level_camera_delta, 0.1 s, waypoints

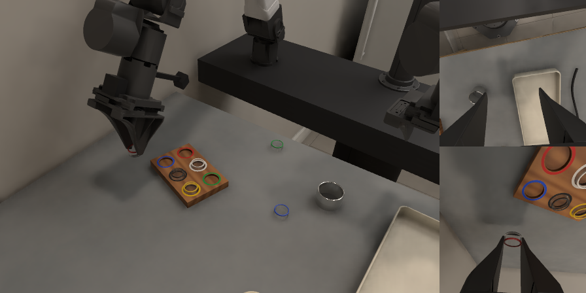R -142 405 486, -30 85 -44, 82 0 -57, 24. L 321 338 412, -3 100 -2, 75 1 -66, 75. Camera 480, 1 64 77, 100 -1 0

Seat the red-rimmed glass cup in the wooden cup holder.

R539503518507495495498 L499499500500500500500
